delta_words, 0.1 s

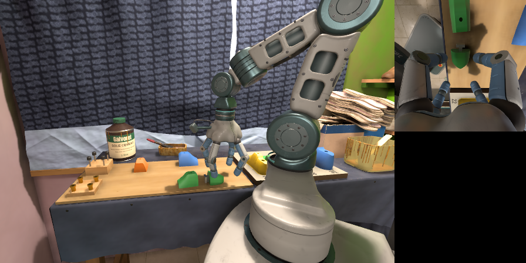R 85 262 546, 0 100 0, 58 0 82, 82, tips 0 -50 158, 51 0 157, 0 50 157, -51 0 157. Base. Camera 324, 0 25 97, 100 -1 0

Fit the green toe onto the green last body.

R down 11 open 1t500500500i500500500m500500500r500500500 B500500500
